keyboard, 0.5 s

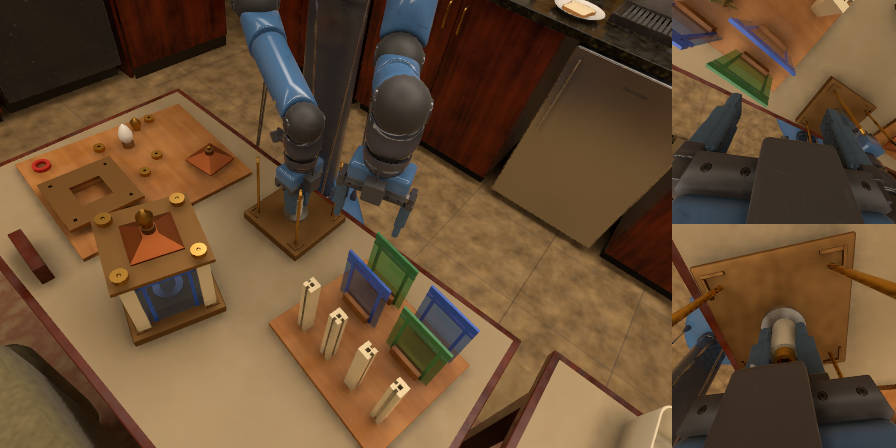R 4 706 627, 0 100 -1, -67 -1 -75, 27. L 126 528 454, 0 100 0, -93 0 36, 94. Base. Camera 765, 10 77 63, 99 -13 0

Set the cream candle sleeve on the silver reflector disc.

R> f1 z23
